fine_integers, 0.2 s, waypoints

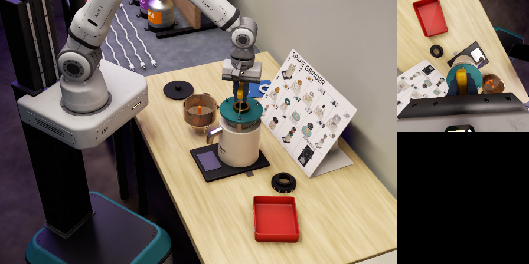R 511 208 299, 0 0 -100, -91 -41 0, 16. Base. Camera 1201 -1017 1343, -43 63 -64, 82 57 0
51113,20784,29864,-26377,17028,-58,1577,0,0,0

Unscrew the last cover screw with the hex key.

51206,20844,29743,-29706,10137,-49,0,-2,0,5
